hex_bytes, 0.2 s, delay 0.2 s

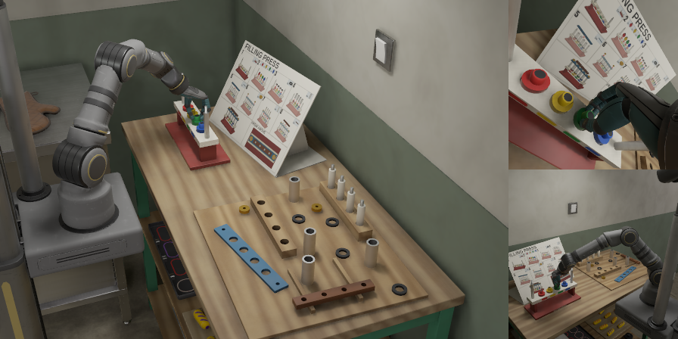R -179 969 1827, 0 100 -2, 96 1 28, 14, tips 13 24 105, 18 50 105, 4 50 105. Base. Camera 1085, 0 54 84, 100 0 0

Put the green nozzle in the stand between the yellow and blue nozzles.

800800800800800800C3D7FE7A780D80384E8077FF833805800800800
